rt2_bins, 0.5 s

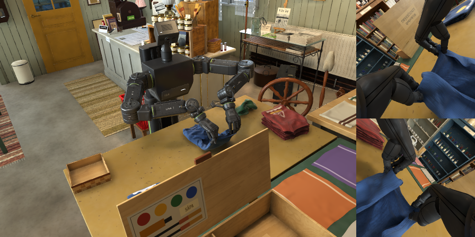R 580 -57 99, 16 0 -99, 91 39 15, 1, tips 10 28 104, 18 41 105, 2 42 107, -11 39 103, -23 70 92. L 580 59 99, 16 0 -99, -90 40 -15, 0, tips 13 -30 105, 18 -43 106, 3 -43 107, -11 -39 103, -23 -39 92. Base. Camera 1448 -716 888, -75 41 -52, 51 85 -8

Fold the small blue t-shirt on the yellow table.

0 108 128 145 128 105 128 255 128 128 128 128 128 128 128 128 128 128 128 128 128 128 128 108 129 145 127 104 128 255 128 128 128 128 128 128 128 128 128 128 128 128 128 128 128 128 128 128
